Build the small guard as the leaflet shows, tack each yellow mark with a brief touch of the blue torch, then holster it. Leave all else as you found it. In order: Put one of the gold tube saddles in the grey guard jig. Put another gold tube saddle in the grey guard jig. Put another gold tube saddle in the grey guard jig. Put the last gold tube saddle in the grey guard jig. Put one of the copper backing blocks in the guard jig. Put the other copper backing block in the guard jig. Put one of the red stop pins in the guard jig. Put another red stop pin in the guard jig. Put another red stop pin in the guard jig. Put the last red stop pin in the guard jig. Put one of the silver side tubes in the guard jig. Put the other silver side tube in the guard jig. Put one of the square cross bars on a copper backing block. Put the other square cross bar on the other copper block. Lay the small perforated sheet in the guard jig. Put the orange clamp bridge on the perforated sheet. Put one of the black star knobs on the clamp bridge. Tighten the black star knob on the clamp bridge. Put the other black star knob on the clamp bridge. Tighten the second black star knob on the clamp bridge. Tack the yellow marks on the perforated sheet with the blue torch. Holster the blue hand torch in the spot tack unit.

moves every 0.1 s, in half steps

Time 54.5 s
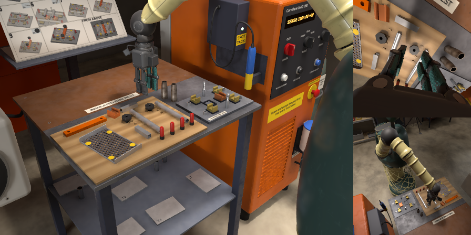C531 R466637527501600499563500578039e556506497

R395526471502492501500
R397528470501492503500
R406530471501492503500
R417532476501494503500
R442530483499496502500
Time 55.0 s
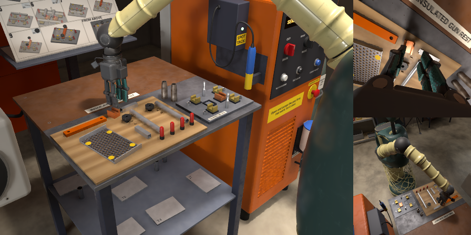C531 R442646520501600499558500582039e539521494

R465526491501496503500
R487514498
hold
R500498500500500500500
hold
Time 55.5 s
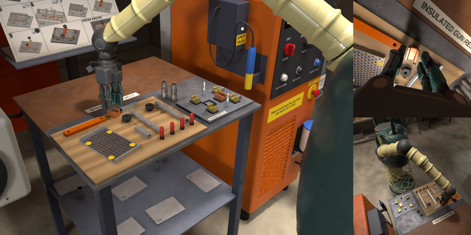C531 R440647519500600500557500582039e537523494

hold
R501510498
R501520498
R500526500
R500524500500498500500
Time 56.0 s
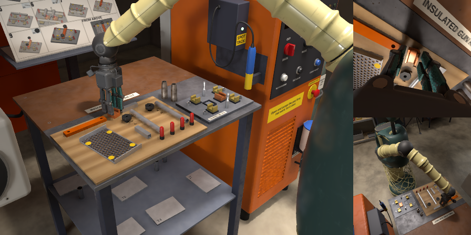C531 R440652519500600500557500582039e536525494

R500518500
R500512500
hold
hold
R501500498500500500461
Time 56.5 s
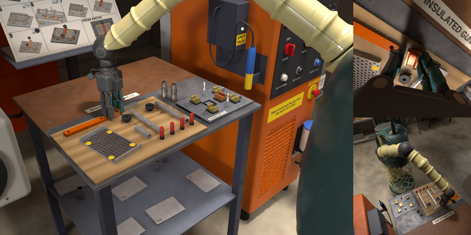C531 R440654519500600500556500583039e535527495

hold
hold
hold
hold
hold
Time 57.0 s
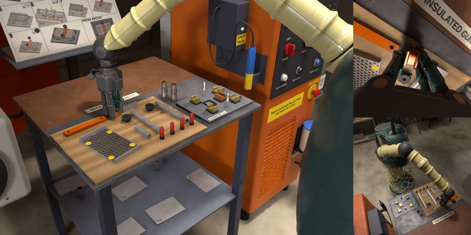C531 R440654519500600499556500583029e535527495

R506476502500502500500
R518452505
R554442512500506500500
R589446518500508500500
R607458523500510500500
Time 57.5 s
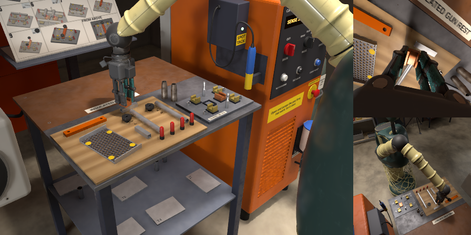C531 R458642523499600500561500579029e549511495

R613472525500510500500
R615482526499508497500e576446519
R616486524499508497500e576452519
R617492527498510499500
R618494525499510497500
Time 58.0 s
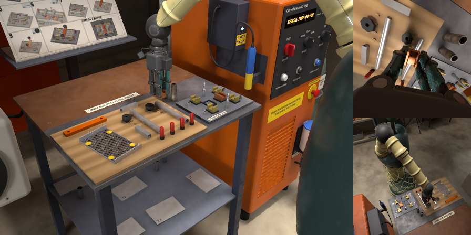C531 R487639530499600499567501574029e567499499

R616498524499508497500
R615502526501508498500
R617508527500510500500
R615512526501510498500
R607520523499510497500
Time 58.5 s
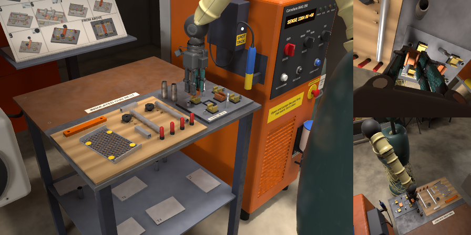C531 R519641537499600500574501568029e585491502

R593526519499508497500
R565530514501506498500
R535528509501504498500
R515516503
R503504499
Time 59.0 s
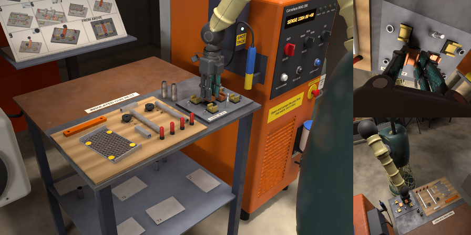C531 R531648540500600500576500565029e590491506

hold
hold
R501508498
R501518498
R501520498
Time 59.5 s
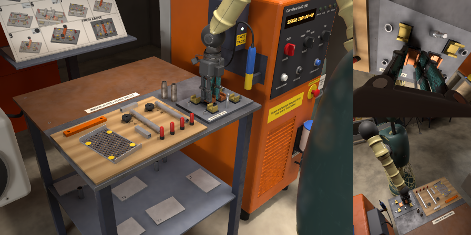C531 R531651540500600500576500565029e588492506

R498514499e497510512
R498512499e499508512
R500510500e496506507
Re498504503
hold
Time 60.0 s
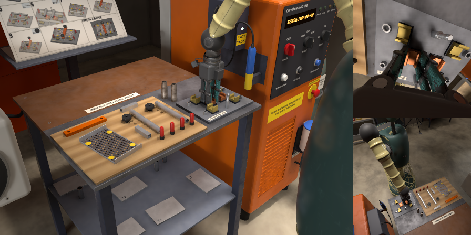C531 R531653540500600500576500565029e587494508

hold
hold
R501502498500500500514
R501500498500500500509
hold
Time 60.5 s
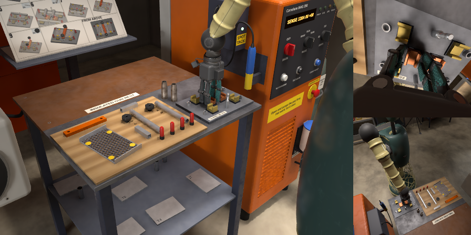C531 R531654540500600499576500565040e587494509

R498498499
hold
hold
hold
hold
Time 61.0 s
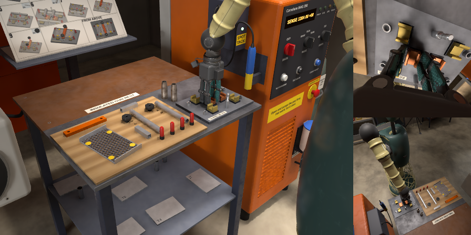C531 R531653540500600500576500565039e587494508

R499474497
R493448488500502500497
R478440454500504500500
R459450420500508500500
R447466402500510500500
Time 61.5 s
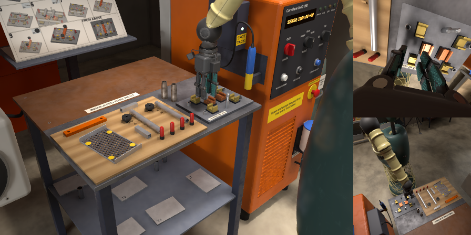C531 R525641528500600500579500561036e589487498

R446480397500508500500
R450494402500508500500
R455504412498508499500
R467514435497506501500
R479518460499504502500
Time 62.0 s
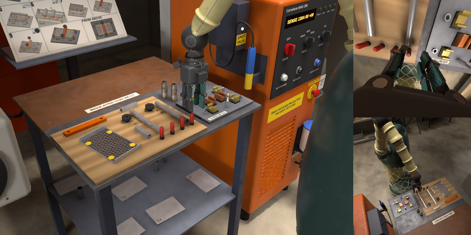C531 R513642505500600500583500556036e577484480

R492512483
R496502495
hold
R500500500
hold
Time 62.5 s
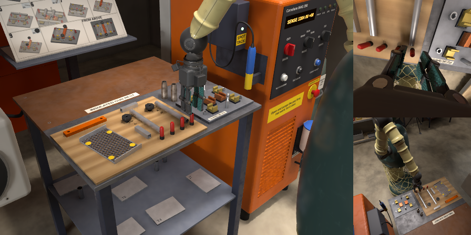C531 R512643504500600500583500555036e575485479

hold
R500514500
R500530500
R500536500
R500534500500500500485
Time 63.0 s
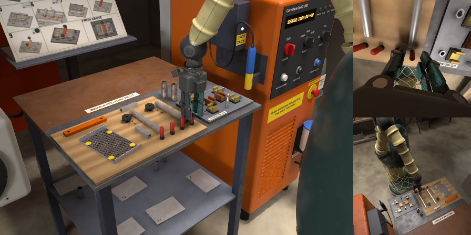C531 R512649504500600500583500555036e571488480

R500526500500500500500
R501518498
R500508500
R500502500
hold
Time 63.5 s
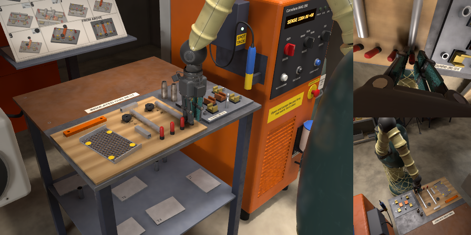C531 R513652504500600500583500555021e568490482

R498500499500500500479
hold
hold
R501498498
hold
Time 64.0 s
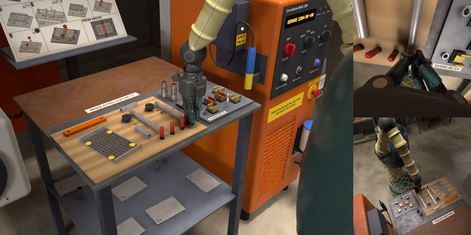C531 R512652504500600500583500555007e568490482

hold
R500500500
Re503500509
hold
hold
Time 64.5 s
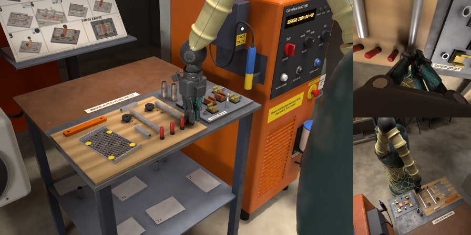C531 R512652504500600500583500555007e568490483

hold
R502476501
R506452509
R522444536500498500500
R538450569500496500500
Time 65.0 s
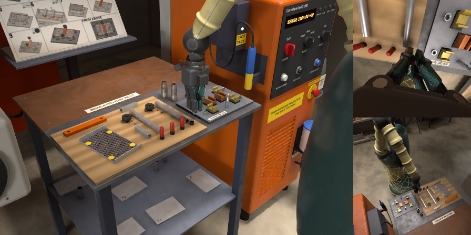C531 R516643510500600500583500556007e576486483

R548466590498496499500
R553480598500496500500
R554488599501494498500
R554492599e553510554
R553498600503496499500
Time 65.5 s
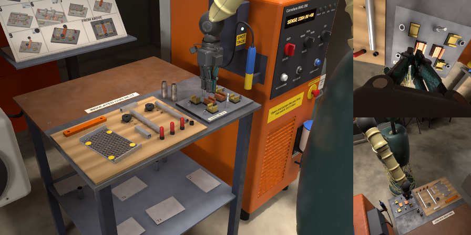C531 R530638537500600499580501560007e594486498

R553502600503494499500
R554506599501494498500
R554510596501496498500
R550516591503496499500
R542522581503496499500e532528550
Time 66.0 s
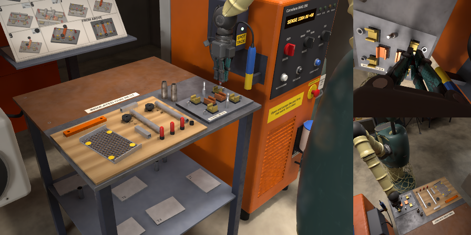C531 R545641563500600499577501563007e606492514

R528524555e520526542
R518522531500498500500e505518525
R507512512e496508509
Re496502502
hold
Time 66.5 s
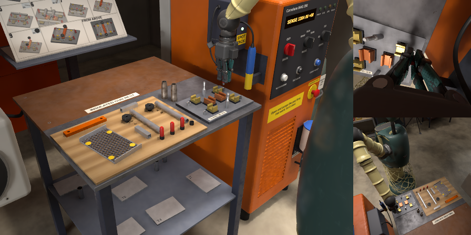C531 R548645569500600499577501564007e609496520

hold
R500512500
R501520498
R501520498
R501514498
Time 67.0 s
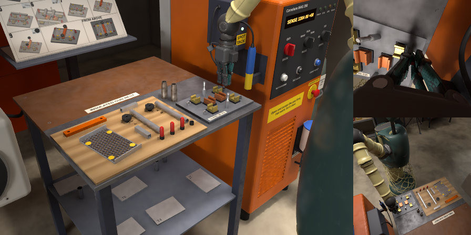C531 R548649569500600499577501564007e608497522

R501512498
R498514499
R499514497
R499510497500500500500
hold
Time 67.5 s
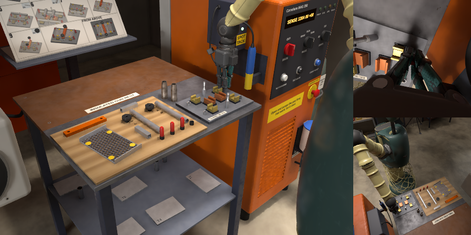C531 R548651569500600500576500564007e605499523

hold
R499500497500500500515
R499500497500500500510
hold
R500498500
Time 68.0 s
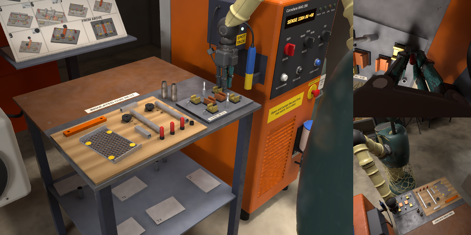C531 R548652569500600500576500564017e605499522

hold
hold
hold
hold
R498474499
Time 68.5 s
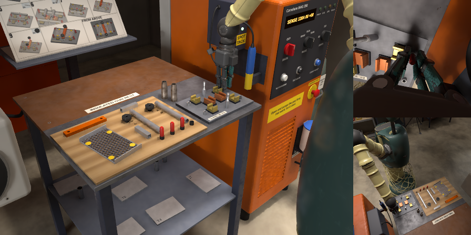C531 R548651569500600500576500564017e605499523

R497446493500500500519
R484426470500502500500
R469422446e511458445
R452438425500504500500e494460441
R444458410498504499500
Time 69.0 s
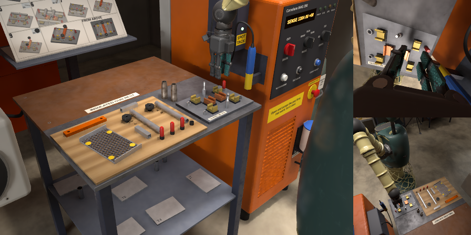C531 R540633556499600500578500563036e608488510

R442476404498504499500
R439488400498504499500
R438496399500504500500
R438504399499504502500
R439510400497504501500e451496458
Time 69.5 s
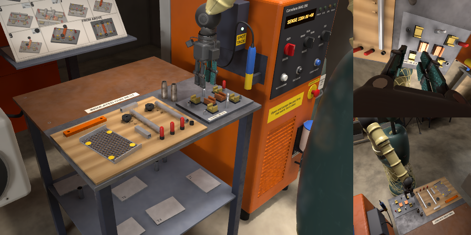C531 R524631529500600501580500559036e594482492

R438514401497504501500e447500457
R438520401499504502500e442504454
R440524402499504502500
R446530409497504501500
R452534420497504501500
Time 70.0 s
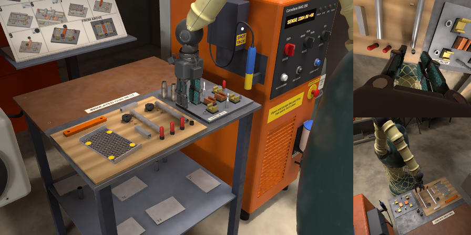C531 R508638503501600500583499556036e577483478

R466532443
R481528468499502502500
R493516486
R498506496
hold
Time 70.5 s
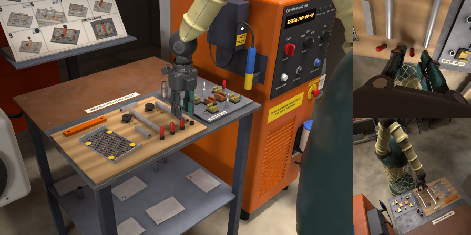C531 R504642497500600500584500555036e570486474

hold
R500516500
R500530500
R498536499
R498534499500500500485
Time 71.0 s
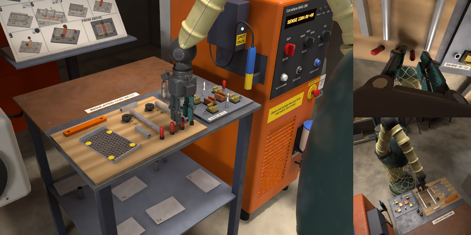C531 R504649497500600499584500555036e566489476

R500526500
R500518500
hold
R501502498
R501500498500500500479
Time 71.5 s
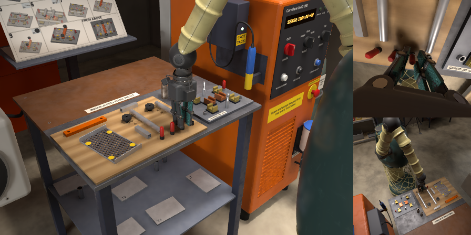C531 R504652497500600499584500555018e563491477

hold
hold
R500498500
hold
hold
